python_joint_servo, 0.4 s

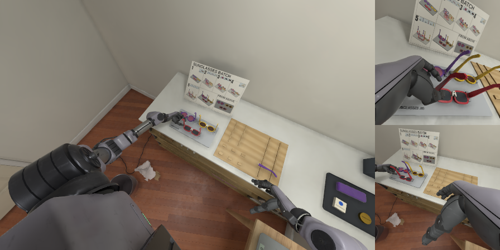R joints 9 31 117 -120 100 -159, 365 -174 1144, -43 37 -82, 90 28 -34, 96, tips 15 -12 123, 26 105 124, 5 106 125, -16 106 122, -40 102 103. L joints -6 29 81 74 -35 20, 465 356 891, 26 -78 -57, -86 -45 23, 12, tips 15 -28 124, 22 -66 125, 5 -44 67, -12 -42 60, -27 -38 54. Torso joints 716. Base. Head 46 65. Camera 202 43 1727, 29 30 -91, 71 -70 0
right.servo_j([0.151, 0.539, 2.048, -2.092, 1.749, -2.767])
right.gripper.move(0.096)
right.move_thumb(0.015, -0.012, 0.123)
right.move_index(0.026, 0.105, 0.124)
right.move_middle(0.005, 0.106, 0.125)
right.move_ring(-0.016, 0.106, 0.122)
right.move_little(-0.040, 0.102, 0.103)
left.servo_j([-0.100, 0.498, 1.416, 1.292, -0.619, 0.357])
left.gripper.move(0.012)
left.move_thumb(0.015, -0.028, 0.124)
left.move_index(0.022, -0.066, 0.125)
left.move_middle(0.005, -0.044, 0.067)
left.move_ring(-0.012, -0.042, 0.060)
left.move_little(-0.027, -0.038, 0.054)
torso.move(0.716)
base.move(0.000, 0.000, 0.000)
head.move(0.794, 1.137)

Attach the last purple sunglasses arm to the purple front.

left.servo_j([-0.144, 0.583, 1.475, 1.340, -0.615, 0.402])
left.gripper.move(0.014)
left.move_thumb(0.015, -0.026, 0.124)
left.move_index(0.022, -0.067, 0.125)
left.move_middle(0.005, -0.044, 0.074)
left.move_ring(-0.012, -0.040, 0.066)
left.move_little(-0.027, -0.038, 0.059)
